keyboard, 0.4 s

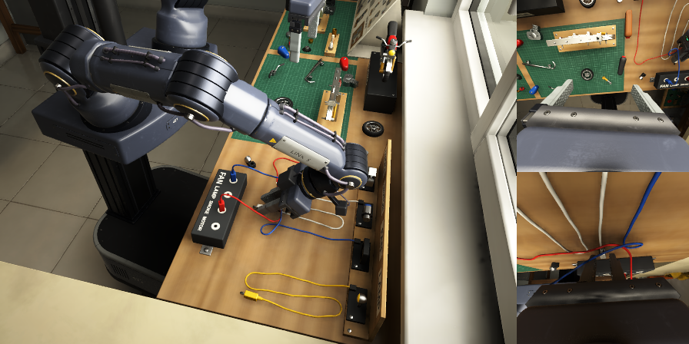R 17 704 560, -69 71 16, -22 0 -97, 24. L 106 479 853, 0 100 0, -41 0 -91, 110. Base. Camera 1486, 0 73 68, 100 0 0

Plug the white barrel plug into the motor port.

R> f3
